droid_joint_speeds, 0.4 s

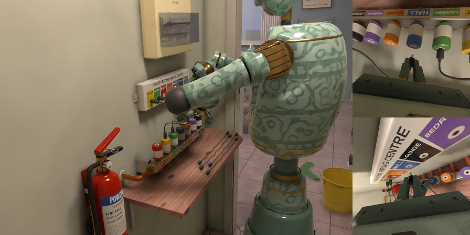R joints 62 40 -65 126 59 -70 -62, 476 -34 319, 59 58 -56, 0 -70 -72, 11. L joints 70 30 -101 120 32 -87 114, 467 37 192, 77 -25 -59, 31 95 0, 12. Torso joints 429. Base. Camera -127 1197 615, 45 -84 -31, -89 -46 -4

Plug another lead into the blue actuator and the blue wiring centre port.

[0.04, 0.00, 0.00, -0.05, 0.09, 0.04, -0.07, 1.00, -0.05, -0.03, -0.02, -0.05, -0.07, 0.02, 0.01, 1.00, 0.000, 0.000, 0.000, 0.000]
